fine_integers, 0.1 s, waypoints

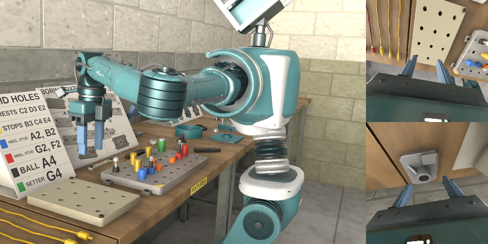R 674 -307 104, 49 7 -87, -12 99 1, 76. L 329 409 167, 0 1 -100, 0 -100 -1, 50. Base. Camera -266 1133 431, 42 -89 -20, -90 -44 6
67447,-30715,10427,-1493,26179,535,7628,32929,40943,16728,-31352,35,-47,5010,0,0,0

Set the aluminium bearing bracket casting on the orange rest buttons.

69967,-31402,7446,-196,26195,63,7628,32994,40927,16763,-31442,-124,-16,5010,75,-12,4
